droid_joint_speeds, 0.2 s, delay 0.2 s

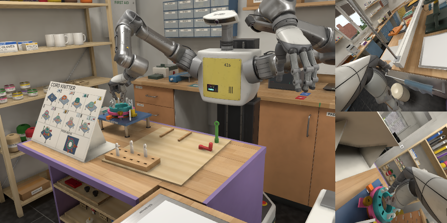R joints 124 55 -128 98 -86 103 -62, 540 -341 1025, -28 -29 -91, 24 -94 23, 3, tips 16 36 134, 17 65 136, 7 45 78, -11 43 71. L joints 90 77 -61 94 69 -102 74, 681 464 1195, 0 0 -100, -72 -69 0, 104, tips 9 10 133, 25 -112 135, 7 -113 135, -11 -113 131. Torso joints 632. Base. Camera 1480 651 1362, -77 -57 -30, -58 81 -5

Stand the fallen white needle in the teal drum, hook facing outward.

[-0.18, -0.38, 0.02, -0.18, -0.01, 0.14, -0.67, 0.97, 0.000, 0.000, 0.000, 0.000, 0.000, 0.000, 0.000, 0.000, 0.000, 0.000, 0.000, 0.000, 0.00, 0.00, 0.00, 0.00, 0.00, 0.00, 0.00, 0.00, 0.000, 0.000, 0.000, 0.000, 0.000, 0.000, 0.000, 0.000, 0.000, 0.000, 0.000, 0.000, 0.000, 0.000, 0.000, 0.00]
